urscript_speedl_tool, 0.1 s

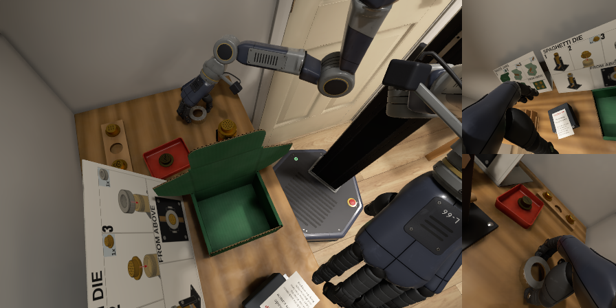R -80 695 482, 0 100 0, -87 0 -49, 57, tips 15 11 124, 24 83 125, 6 83 126, -10 40 66, -22 39 60. L 164 329 36, 0 100 0, 68 0 74, 96, tips 15 12 123, 21 -106 124, 4 -106 125, -13 -107 122, -28 -104 102. Base. Camera 716, 4 90 43, 100 -4 0

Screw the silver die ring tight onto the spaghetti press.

speedl(in_tool([0.001, 0.000, 0.004, 0.00, 0.00, 0.00]), a=5) # right
rq_move(154) # right
set_thumb([0.000, 0.000, 0.000]) # right
set_index([-0.005, 0.016, 0.000]) # right
set_middle([0.000, 0.011, -0.004]) # right
set_ring([0.000, 0.000, 0.000]) # right
set_little([0.000, 0.000, 0.000]) # right
speedl(in_tool([0.000, 0.000, 0.000, 0.00, 0.00, 0.00]), a=5) # left
rq_move(0) # left
set_thumb([0.000, 0.000, 0.000]) # left
set_index([0.000, 0.000, 0.000]) # left
set_middle([0.000, 0.000, 0.000]) # left
set_ring([0.000, 0.000, 0.000]) # left
set_little([0.000, 0.000, 0.000]) # left
set_base([0.000, 0.000, 0.00])
